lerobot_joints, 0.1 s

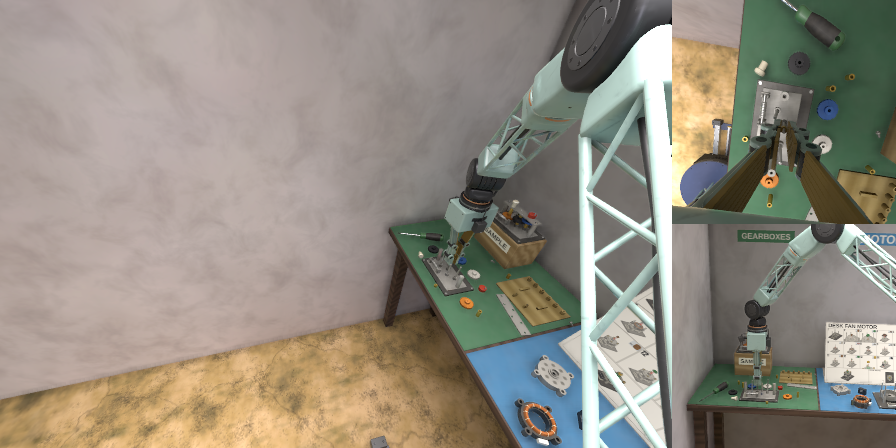R joints -17 49 93 0 39 -30, 838 244 899, -1 0 -100, 72 -69 -1, 10. Torso joints 158. Camera 53 255 1598, 66 41 -63, 53 -85 0
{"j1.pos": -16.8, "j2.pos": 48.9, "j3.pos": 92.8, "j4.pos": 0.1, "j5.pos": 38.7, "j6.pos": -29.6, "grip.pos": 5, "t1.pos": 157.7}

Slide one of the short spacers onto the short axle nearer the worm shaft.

{"j1.pos": -16.8, "j2.pos": 50.2, "j3.pos": 93.0, "j4.pos": 0.1, "j5.pos": 37.1, "j6.pos": -29.6, "grip.pos": 0, "t1.pos": 157.7}
